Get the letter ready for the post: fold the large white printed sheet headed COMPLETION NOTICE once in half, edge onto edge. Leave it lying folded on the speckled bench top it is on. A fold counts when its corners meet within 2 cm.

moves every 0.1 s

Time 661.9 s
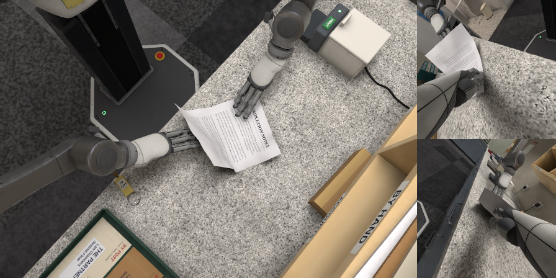C577 R460723293510598484587499550039t530605601i529655605m504665610r481656605e372629247 L534733347530595489574484565039t530395601i528345604m505334610r481344605e565615417

R483516494502500499500 L499498501
R485517494502500498500 L500491500500501500500m500501500
R487516495502500498500 L500484500500502500500
R491510498 L501483498500502500500
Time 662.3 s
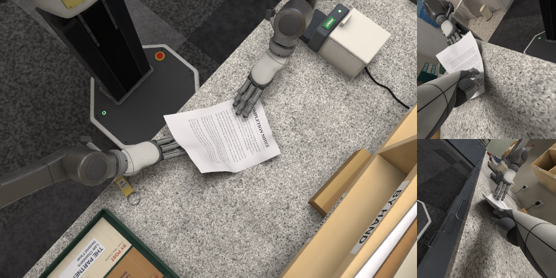C577 R455730290512598487586496550039t530605601i529655605m504665610r481656605e364633250 L534728346530595488575484564039t530395601i528345604m505335610r481344605e565612417

L501486496500503500500
L501492489500504500500
L502496481500505500500
L502498471500506500500
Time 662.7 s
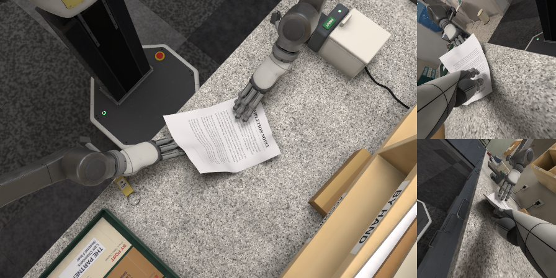C577 R454730290512598487586496550039t530605601i529655605m504665610r481656605e363634250 L535726340529595487579484559039t530395601i528345604m505335610r481344605e564608413

L502498465500507500500
R499500500 L501498468500507500500
L500499476499506499500
L500501486
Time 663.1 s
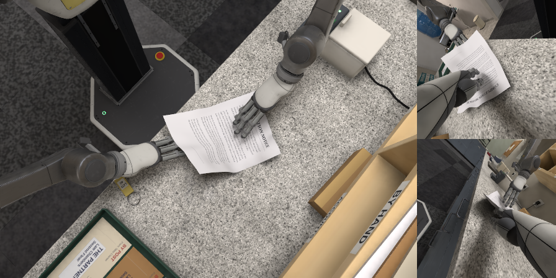C577 R454731290512598487586496550039t530605601i529655605m504665610r481656605e363634250 L536726328528595484584484552039t530395601i528345604m505335610r481344605e562609402

L500504494
L500507498500500500500
L500511499
R500499501 L499513500
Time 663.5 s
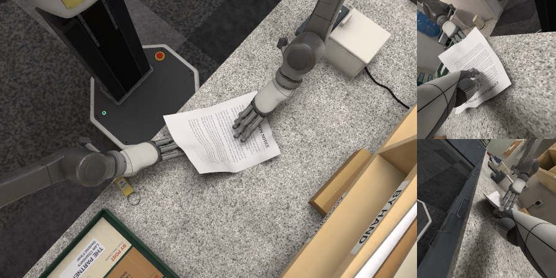C577 R454730290512598487586496550039t530605601i529655605m504665610r481656605e362634250 L536729326528595484584484551039t530395601i528345604m505335610r481344605e562613400

L499514500
L500509501
hold
Lm500500501
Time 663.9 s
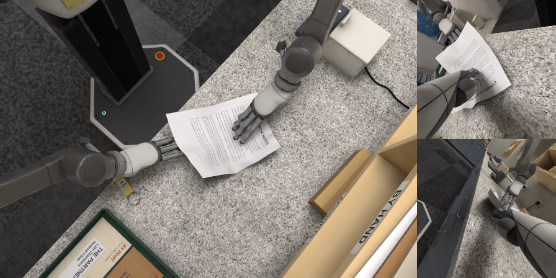C577 R454730290512598487586496550039t530605601i529655605m504665610r481656605e363634250 L536733326528595484584484551039t530395601i528345604m505334609r481344605e561617400

hold
hold
hold
L500500502
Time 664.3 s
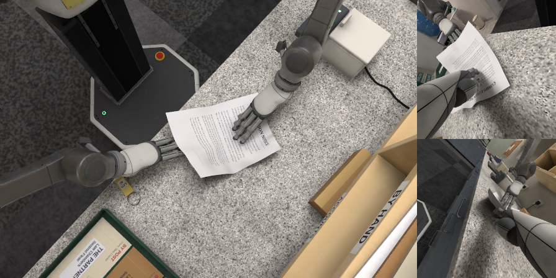C577 R454730290512598487586496550039t530605601i529655605m504665610r481656605e363634250 L536733326528595484584484551039t530395601i528345604m505334610r481344605e561617400

R501499502 L501500502
Lm500501501
Li501500501
hold
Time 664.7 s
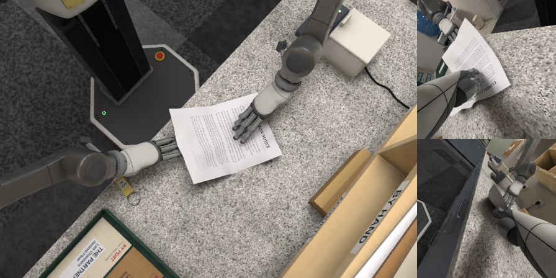C577 R455730290512598487586496550039t530605601i529655605m504665610r481656605e363634250 L536733326528595484584484551039t530395601i529345604m505334610r481344605e561617401

hold
Lm500501501
hold
Lm500501501
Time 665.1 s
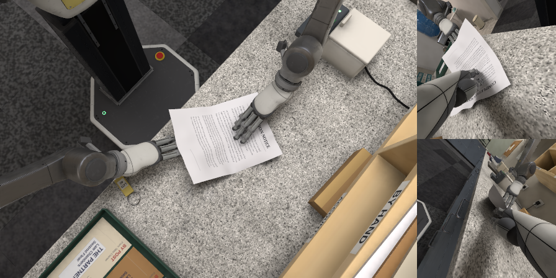C577 R455730290512598487586496550039t530605601i529655605m504665610r481656605e363634250 L536733326528595484584484551039t530395601i529345605m505334610r481344605e561617401

hold
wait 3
R502491501499500501500
R504483502
R507480503498500501500
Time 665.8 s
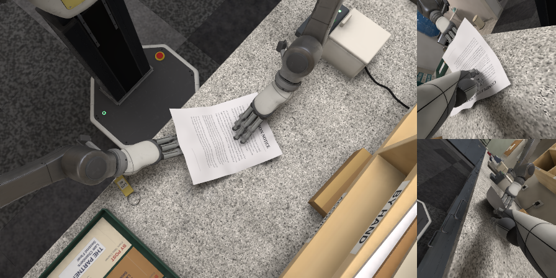C577 R456726290511598486586497550039t530605601i529655605m504665610r481656605e364631249 L536733326528595484584484551039t530395601i529345605m505334610r481344605e561617401

R509481503497500502500e517484492
R510482504497500502500e521484492
R512482505497500502500
R514482506497500502500
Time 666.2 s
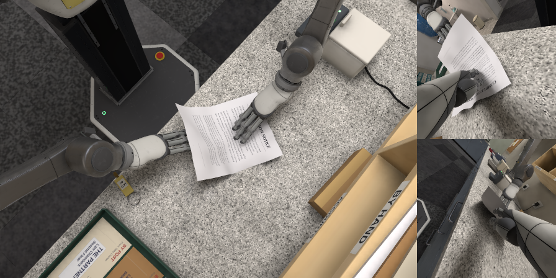C577 R460719291509598482587502550039t530605601i529655605m504665610r481656605e371625246 L536733326528595484584484551039t530395601i529345604m505334610r481344605e561617401

R517482506497500502500
R518484507497500503500
R518486507496499503500 Lm500501500
R519488507495499503500 Li501501500
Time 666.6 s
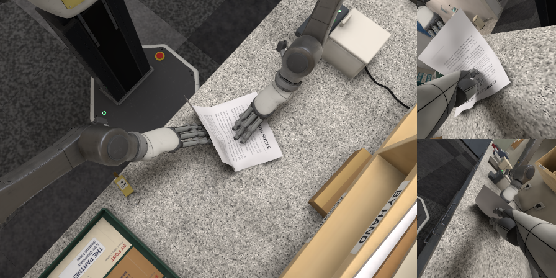C577 R468713293505597477586508550039t530605601i529655605m504665610r481656605e382621244 L536733326528595484584484551039t530395601i529345604m505335610r481344605e561617401

R520490507495500504500
R520492507495500504500
R520493507494499504500 Li501500501m500500501
R520495507494499504500
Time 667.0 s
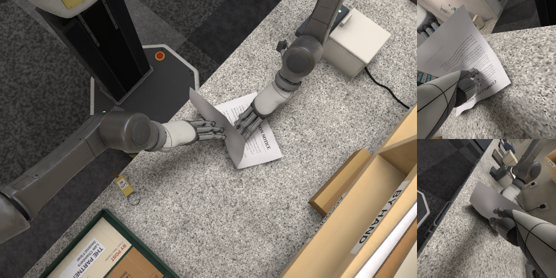C577 R476710295499595469585517550039t530605601i529655605m504665610r481656605e397618243 L536733326528595484584484552039t530395601i529345604m505334610r481344605e561617401

R519497507494499504500e542491503
R517500506494499504500e538493504
R515502505493499505500 Li501501501
R514504504493499505500
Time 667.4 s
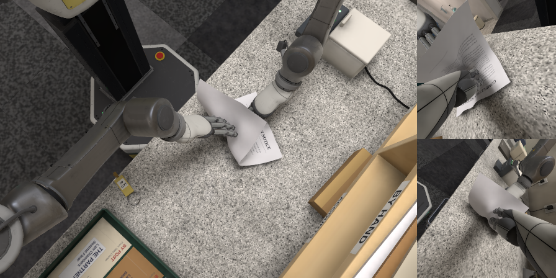C577 R483710297493591460583528549039t530605601i529655605m505665610r481656605e413616245 L536733326528595484584484552039t530395601i529345604m505335610r481344605e562617401

R513505504493499504500
R508503503
R502501502499500501500
hold
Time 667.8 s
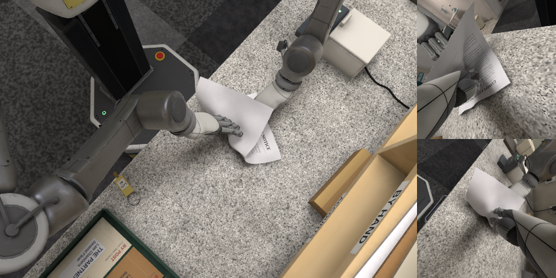C577 R486712298491589456581532548039t530605601i529655605m505665610r481656605e421616247 L536733326528595483584485552039t530395601i529345604m505334610r481344605e562617401

hold
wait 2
R499500500 Li501501501
R498500500
R498500500
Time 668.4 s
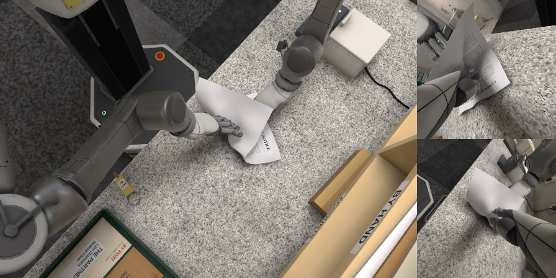C577 R486712298491589456581532548039t530605601i529655605m505665610r481656605e421616247 L536733326528595483584484552039t530395601i529345604m505334610r481344605e562617401

hold
hold
R490498498502500498500 Li501501502
R481498495505501496500
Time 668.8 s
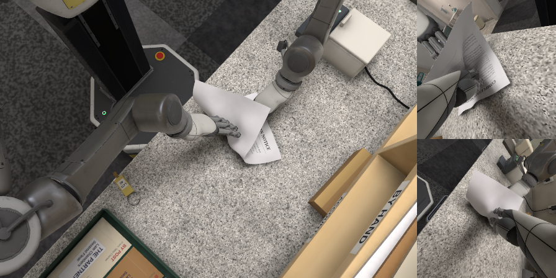C577 R483712297492590458582530549039t530605601i529655605m504665610r481656605e419616246 L537733326527595483584485552039t530395601i529344604m505334610r481344605e562617401

R475498494506501496500
R474499494506501496500 Li501500499
R475500495506501495500
R476503495506501495500
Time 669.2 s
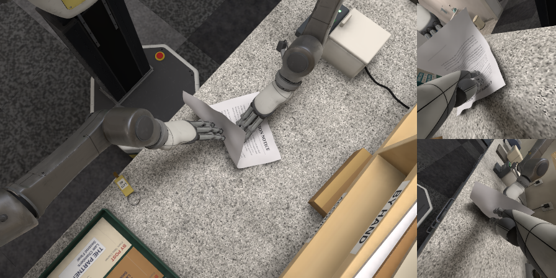C577 R475711295497594465584521550039t530605601i529655605m504665610r481656605e401618243 L536732326528595483584485551039t530395601i529346606m504335610r481344605e562617401

R475508494506501495500 Li501500498
R474513493507501496500 Li501500498
R474516494507500496500 Li501500498
R476517498506500495500 Li501498496m500499500
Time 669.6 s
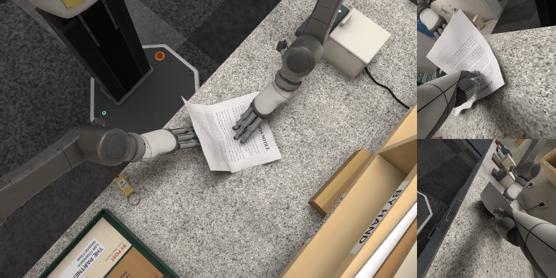C577 R463717292504597476586509551039t530605601i529655605m504665610r481656605e382622244 L536732326527595483584484551038t530395601i529346606m504335611r481344605e562617401

R479517504505501496500 Li501497494
R481516510504501497500 Li501496492
R481515515503500498500e482516506 Li501495492
R481514519502500498500e486516506 Li500498496m500500499
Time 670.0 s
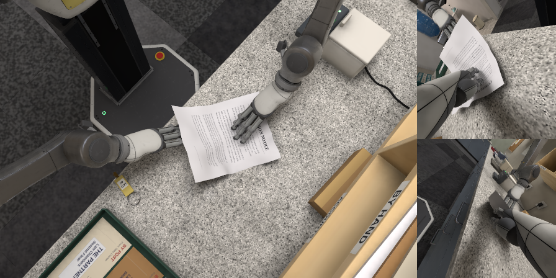C577 R455724296508598481586502550039t530605601i529655605m504665610r481656605e370629247 L536733326528595484584484551041t530395601i530342599m504333610r481344605e561617401

R483511518502500498500e488514506 Li499502503m500500499
R488506515502500499500e490511505 Lm500501500
R497498510 Li499503504
R505489507
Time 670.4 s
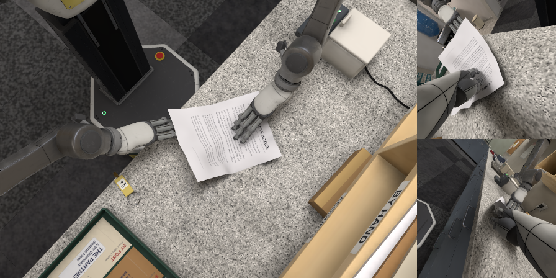C577 R451726301509598483587500550039t530605601i529655605m504665610r481656605e366634249 L536733326528595484584484551040t530395601i529344603m504334609r481344605e561617400

R511483506499500501500 Lm500500501
R513480506498500501500 Li500500501
R514480506497500502500
R515482507497500502500
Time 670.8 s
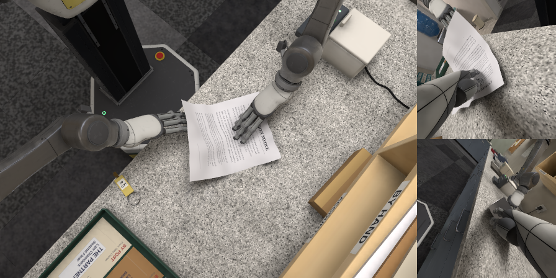C577 R457718303507598480587503550039t530605601i529655605m504665610r481656605e373631247 L536733326528595484584484551040t530395601i529345604m504334610r481344605e561617400

R517485507497500502500
R518487506497500502500
R518489506497499503500 Lm501501501
R518490506496499503500 Li500501500
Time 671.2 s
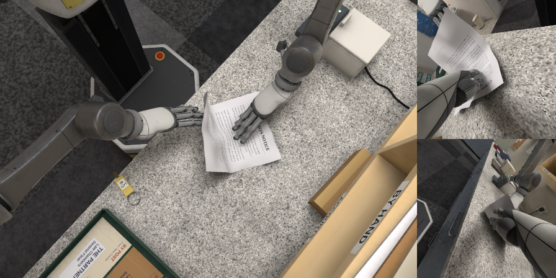C577 R464713305504597476586509550039t530605601i529655605m504665610r481656605e385629245 L536733326528595484584484551040t530395601i529345604m504334610r481344605e561617400

R517492506494500504500e539494497
R517493506494500504500e541493499 Lm501501501
R518495506494499504500
R517496505494499504500 Li501500501
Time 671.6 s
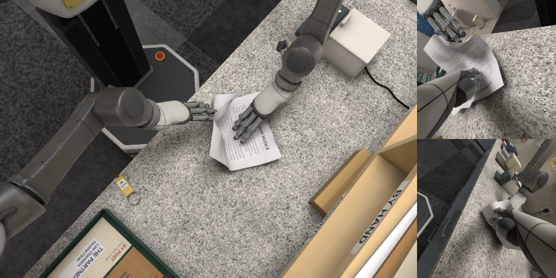C577 R472711307499595468585518550039t530605601i529655605m504665610r481656605e401627244 L536733326528595484584484552039t530395601i529345604m504334610r481344605e561617401

R510498503
hold
R499500501
Li500502501m501501501
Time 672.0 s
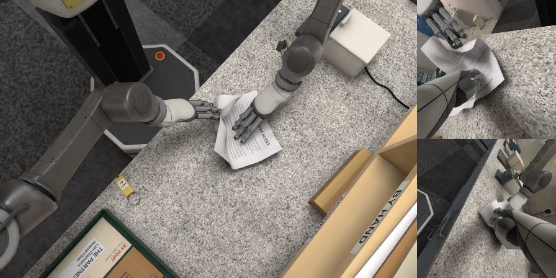C577 R474710308498594466584520550040t530605601i529655605m505666610r481656605e406626245 L536733326528595484584484552039t530395601i529345604m505335610r481344605e561617401

hold
Li500501501
hold
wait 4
Rm500499501
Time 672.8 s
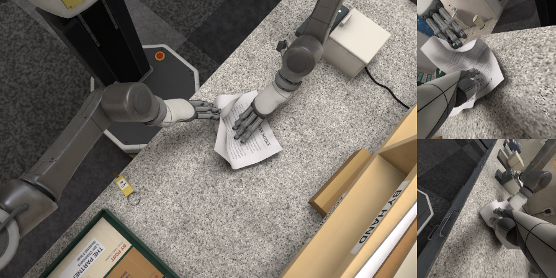C577 R474710308498594466584520550040t530605601i529655605m505666610r481656605e406626245 L536733326528595484584484552039t530395601i529345605m505334610r481344605e561617401

R499501498501499500500
R495509490504494498500
R492516483507490496500
R492519480509487495500m500499502
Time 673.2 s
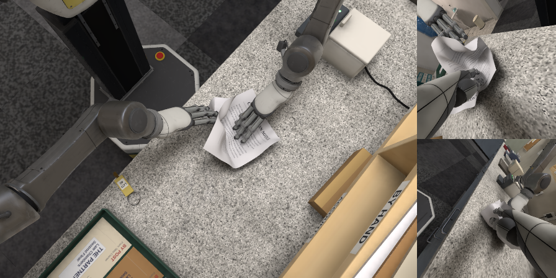C577 R472715303505596473579513560040t530605601i529655605m505666609r481657605e398625244 L536733326528595483584484552039t531395601i529345605m505335610r481344605e562617401

R495518481509486495500
R501516485509486496500
R505515489509485498500
R509513491508485499500 Li500499500
